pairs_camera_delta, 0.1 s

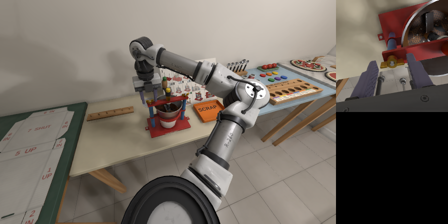R -90 -59 544, 0 70 71, 95 -22 22, 48. Camera 567, 0 -70 -71

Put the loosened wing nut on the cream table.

position x=+0 y=+0 z=+0 rotation rx=+0.1 ry=+0.0 rz=+0.0 grip=-40
